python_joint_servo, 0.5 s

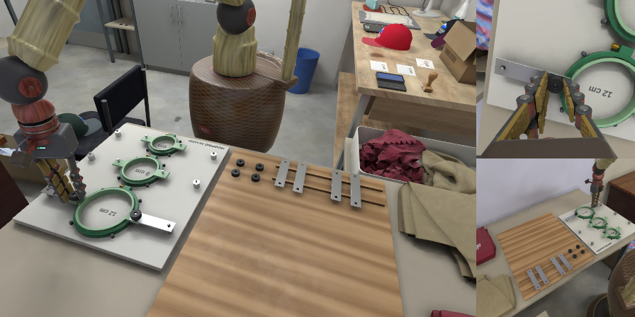R joints -3 35 26 74 0 45 143, 701 40 61, 0 0 -100, -65 76 0, 22. Torso joints 214. Base. Camera 832 615 559, -62 -45 -64, -61 79 4
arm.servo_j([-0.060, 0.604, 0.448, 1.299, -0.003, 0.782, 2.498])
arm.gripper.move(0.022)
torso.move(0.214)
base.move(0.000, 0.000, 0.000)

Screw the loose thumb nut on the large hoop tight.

arm.servo_j([-0.060, 0.623, 0.409, 1.324, -0.004, 0.778, 2.499])
arm.gripper.move(0.038)
